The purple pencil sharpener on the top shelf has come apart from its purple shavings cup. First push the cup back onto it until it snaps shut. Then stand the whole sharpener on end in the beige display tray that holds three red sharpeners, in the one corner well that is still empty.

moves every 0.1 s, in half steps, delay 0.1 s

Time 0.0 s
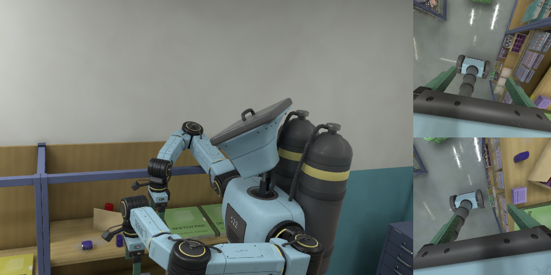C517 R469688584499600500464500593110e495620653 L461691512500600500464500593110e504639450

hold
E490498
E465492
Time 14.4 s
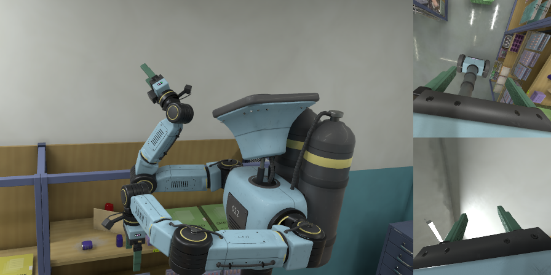C517 R451550592436456562515572567067e458642571 L461681512500600500464500593110e504629450

R443604481474482477500e519558469
R443606481474484477500e521558473
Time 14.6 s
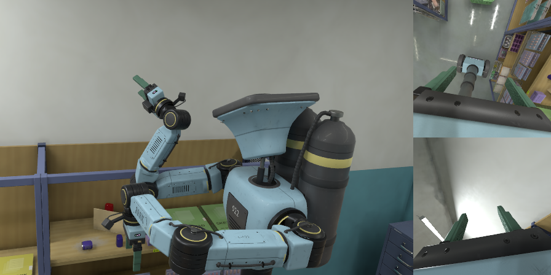C517 R445561590428467561516577561067e459649568 L461681511500600500464500593110e504629450

R444606479474486477500e531562458
R446606480474486477500e539564449
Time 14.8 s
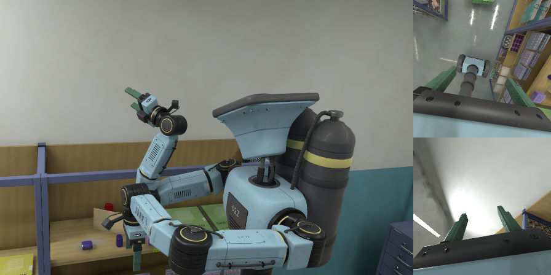C517 R438572588422479559519581555067e461656565 L461681512500600500464500593110e504629450

R449608480476488478500e540562459
R454606483478490479500e535556477
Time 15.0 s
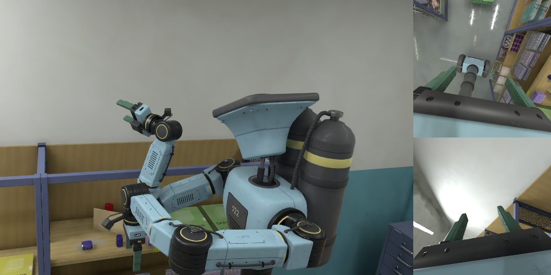C517 R432584585417491556524584548067e466663560 L461681512500600500464500593110e504629450

R455610486476492478500e536554485
R459610486478494479500e536550487
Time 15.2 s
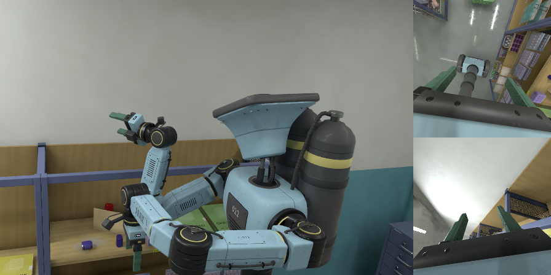C517 R427596583415502553529586542067e470669557 L461681511500600500464500593110e504629450

R462612486479494477500e537550490
R465610488479496477500e536546492
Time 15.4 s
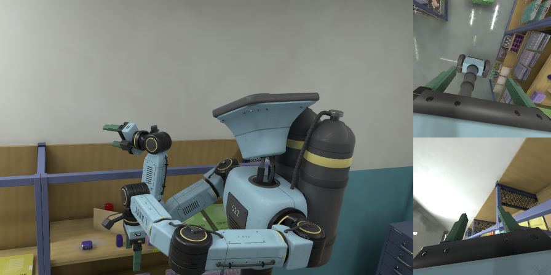C517 R422608582414514550534587535067e474675556 L461681512500600500464500593110e504629450

R469612490478498479500e538544493
R472614492479500480500e539544494
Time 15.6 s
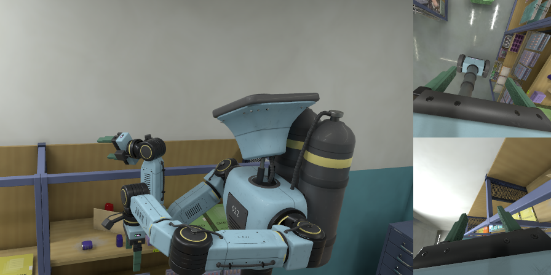C517 R418620581415525547541586529067e478680555 L461681511500600500464500593110e504629450

R474612493481500478500e541540495
R478612493481500478500e534538510
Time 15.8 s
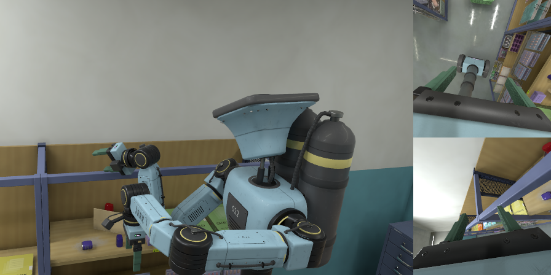C517 R415633580417535545548585522067e482685554 L461681512500600500464500593110e504629450

R483614497481502481500e534538514
R487618501481504481500e536536506
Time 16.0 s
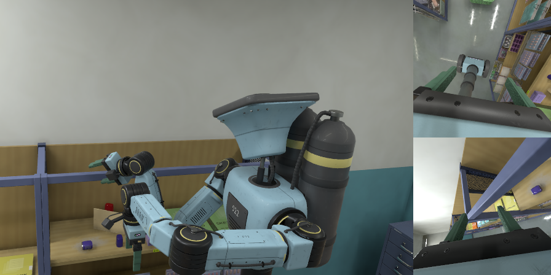C517 R412645579421544542554582516067e486689555 L461681511500600500464500593110e504629450

R489614503482504479500e535530501
R492614505482506479500e535526501
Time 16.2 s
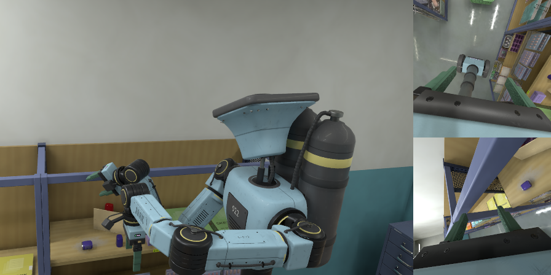C517 R411658579425553539560579509067e490694556 L461681512500600500464500593110e504629450

R496616507481508481500e534524502
R500616512481508481500
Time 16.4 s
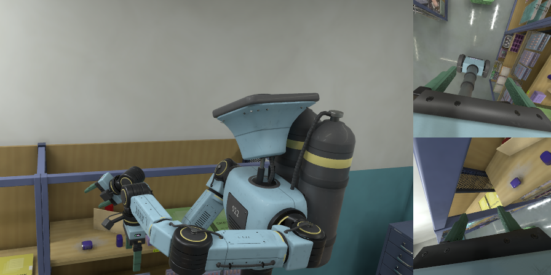C517 R410670579430561537566575503067e494696556 L461681511500600500464500593110e504629450

R503614518481508481500
R505610522481510481500
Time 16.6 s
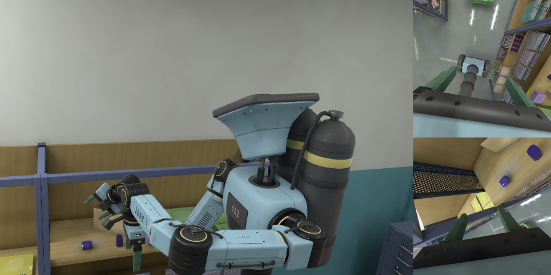C517 R410683581436568535572570495067e498699556 L461681511500600500464500593110e504629450

R507610526482512479500
R508608533479514480500e507512519
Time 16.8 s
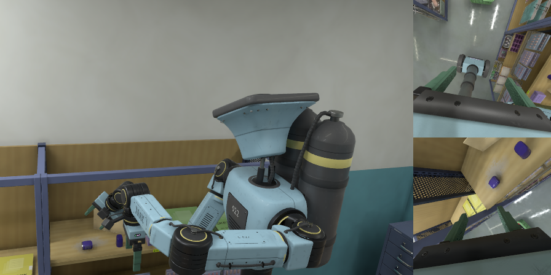C517 R410695583442575532576564488067e500701557 L461681512500600500464500593110e504629450

R507604542478516482500
R503592552476518482500
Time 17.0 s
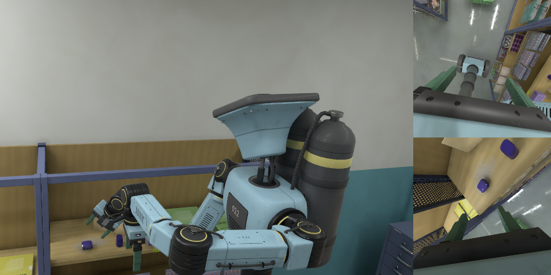C517 R411707586450582529580557479067e501702558 L461681511500600500464500593110e504629450

R498578556475518484500
R493558557471518489500
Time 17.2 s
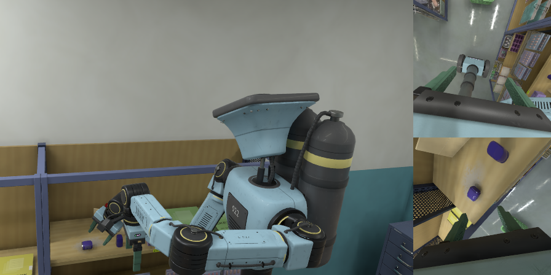C517 R411718592457587524582549469067e500703561 L461681512500600500464500593110e504629450

R486540557468520494500
R480518551468520501500
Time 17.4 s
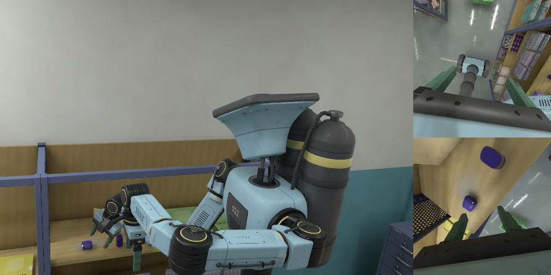C517 R410725598463591517581541458067e497702564 L461681511500600500464500593110e504629450

R476504542468518506500
R475494529469518509500
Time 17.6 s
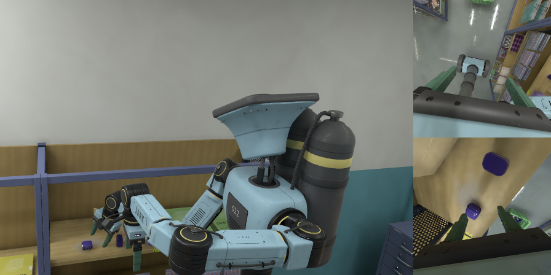C517 R408727604464593509577535447067e492700568 L461681512500600500464500593110e504629450

R475488522469518511500
R476488516470516514500
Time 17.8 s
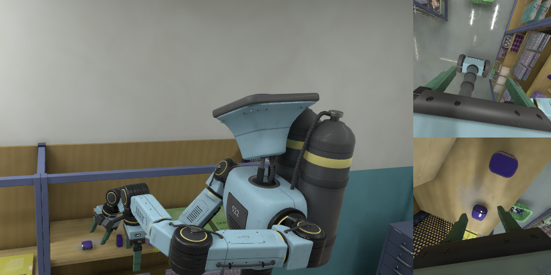C517 R405727608461592500573530438067e488698570 L461681512500600500464500593110e504629450

R479490511469516516500
R484496507469518516500
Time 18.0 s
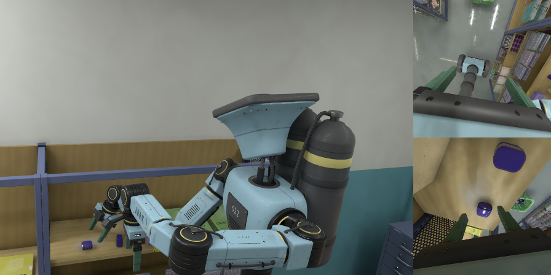C517 R403726609456590492567526431067e486696571 L461681511500600500464500593110e504629450

R487500501470520514500
R492506495471520512500
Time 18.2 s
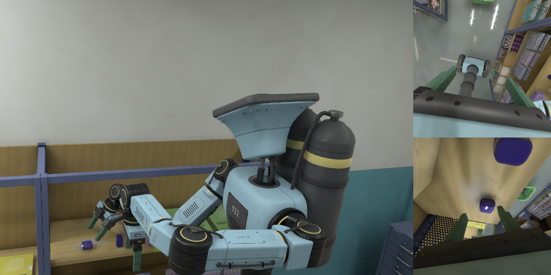C517 R401725610450585484561521423067e484695572 L461681512500600500464500593110e504629450

R495512492471522512500
R499518490471522512500
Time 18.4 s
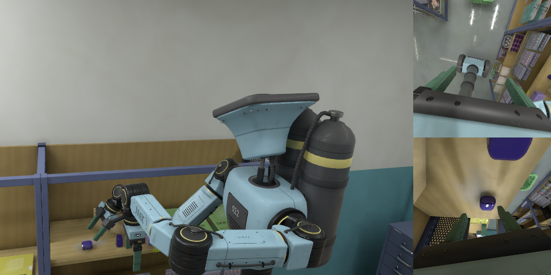C517 R400726610445581479554515417067e484694571 L461681512500600500464500593110e504629450

R503524488472524511500
R505520489479518508500
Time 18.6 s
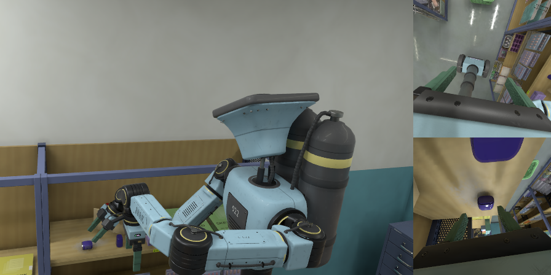C517 R400727609439575475546507411067e485695569 L461681511500600500464500593110e504629450

R504510493489508503500
hold
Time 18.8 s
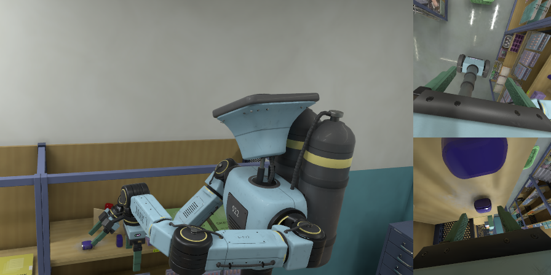C517 R400730607435571473539501408067e486695566 L461681512500600500464500593110e504629450

hold
R487520494502502501490
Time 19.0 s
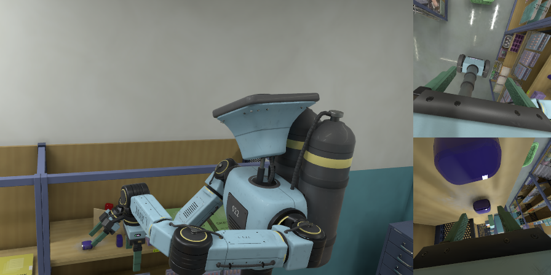C517 R400730607435571472538499408067e486695566 L461681511500600500464500593110e504629450

R477538488502504501487
R477536488
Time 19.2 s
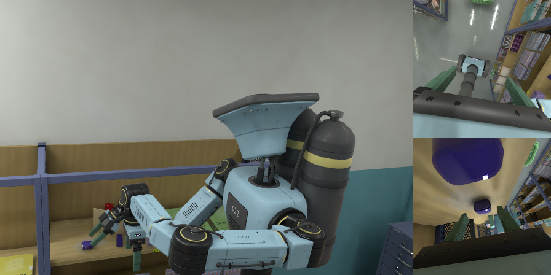C517 R399732607434570473538500407058e486695566 L461681512500600500464500593110e504629450

R481526493
R490512496500502500500
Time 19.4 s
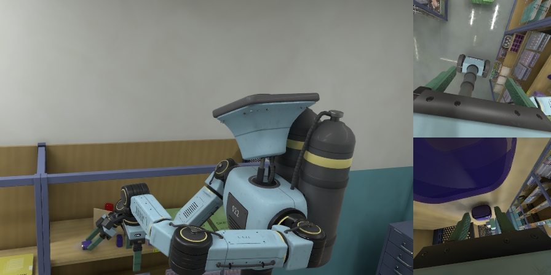C517 R397736605434571474537500407054e486695567 L461681511500600500464500593110e504629450

hold
hold
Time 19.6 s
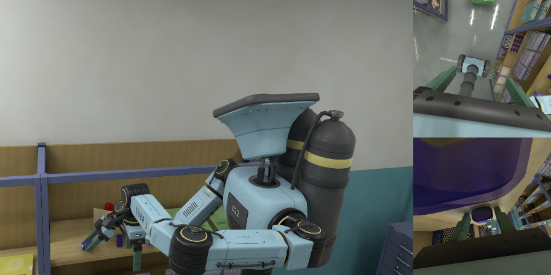C517 R396737605434570474536500407054e486695567 L461681512500600500464500593110e504629450

R498506496501500498474
hold
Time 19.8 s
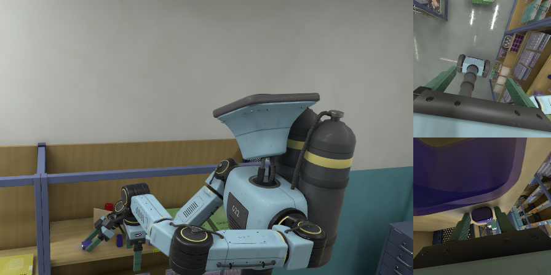C517 R396737605434570475536500407054e486695567 L461681512500600500464500593110e504629450

hold
hold
